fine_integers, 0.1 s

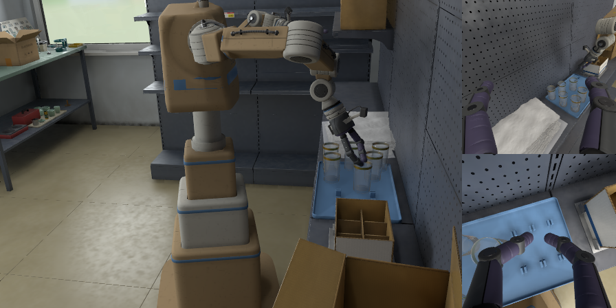R 450 -380 154, 43 -31 -85, -58 -82 0, 15, tips 0 -16 146, 0 15 147. L 420 205 425, 54 -83 -13, -84 -53 -11, 126, tips 0 75 146, 0 -74 147. Base. Camera 30 -1646 723, 3 92 -38, 100 -5 -5
45048,-37964,15375,27337,-8626,7810,1463,0,-1613,14605,0,1510,14687,42003,20478,42493,17179,-10548,15914,12610,0,7457,14601,0,-7409,14653,0,0,0

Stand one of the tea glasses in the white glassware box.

45970,-34638,15351,28349,-6477,8212,1449,0,-1617,14602,0,1500,14691,42003,20486,42493,17174,-10549,15919,12610,0,7458,14600,0,-7410,14652,21,-9,0
